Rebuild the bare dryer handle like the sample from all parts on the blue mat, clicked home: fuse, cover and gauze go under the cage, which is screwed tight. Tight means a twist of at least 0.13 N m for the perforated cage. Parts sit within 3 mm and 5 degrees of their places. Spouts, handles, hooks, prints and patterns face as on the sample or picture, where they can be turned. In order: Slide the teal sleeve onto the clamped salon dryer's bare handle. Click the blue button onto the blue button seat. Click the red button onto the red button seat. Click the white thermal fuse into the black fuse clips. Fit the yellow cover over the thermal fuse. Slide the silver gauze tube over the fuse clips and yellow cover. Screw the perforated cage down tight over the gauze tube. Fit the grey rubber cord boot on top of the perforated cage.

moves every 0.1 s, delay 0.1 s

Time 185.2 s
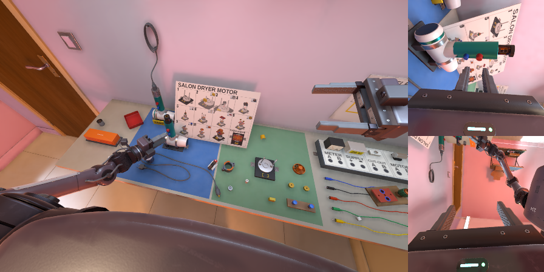C554 R560557312405519524479515403078e629568218 L452648354563526573525404512025e378579257

R518521519485511502460 L486490489485493506500
R518522517485511502460 L485489490485492506500
R517523516486510502500 L485488491485492506500
R518523515486510502500 L485487491486492506500
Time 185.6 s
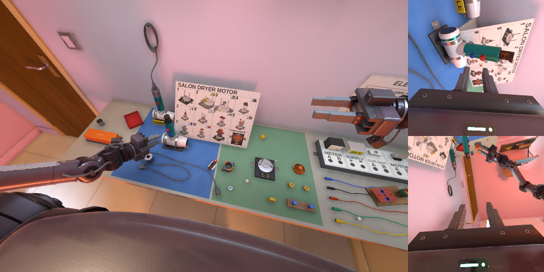C554 R568566321409523534464492407034e629567219 L446644349551548571530412538025e373558263

R519525513485511502500 L485487492486492506500
R519526512485511501500 L485487492486491506500
R519527511486510501500 L484487491486490507500
R519527510486510502500 L484488491487491507500
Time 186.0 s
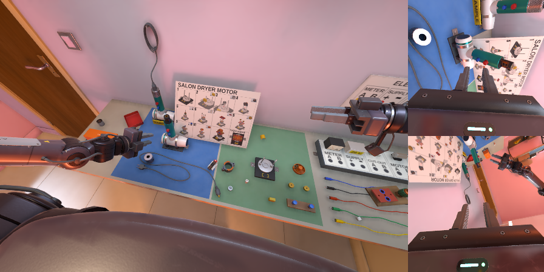C554 R576578327414529542450471418030e629568220 L439638346536567565531426559025e376534270

R519528508486511502500 L486489492490492506500
R519529507486511501500 L490491493492493504500
R520530505486511501500 L494495495495496502500
R520530504486511501500e498508505
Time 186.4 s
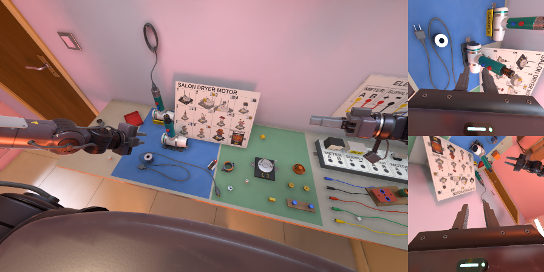C554 R585591332421537548439453436030e628569221 L433634343523578558529438573025e381521270

R520531502485511501500
R521531501486511500500
R522531500486511500500
R521531498486511500500
